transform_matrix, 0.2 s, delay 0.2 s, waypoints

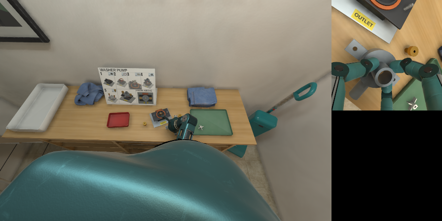R 437 116 92, 44 18 -88, 71 -67 22, 23, tips 0 -22 152, 12 7 149, -20 12 152. Base. Camera 90 27 885, 46 21 -87, 41 -91 0
matrix: 0.549 0.710 0.441 0.437 0.723 -0.668 0.177 0.116 0.420 0.222 -0.880 0.092; gripper: 0.023; thumb: 0.000 -0.022 0.152; index: 0.012 0.007 0.149; middle: -0.020 0.012 0.152
base: 0.000 0.000 0.000

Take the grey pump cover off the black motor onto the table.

matrix: 0.582 0.691 0.429 0.438 0.706 -0.691 0.154 0.114 0.403 0.213 -0.890 0.048; gripper: 0.009; thumb: -0.001 -0.007 0.145; index: 0.005 0.003 0.145; middle: -0.002 -0.003 0.141
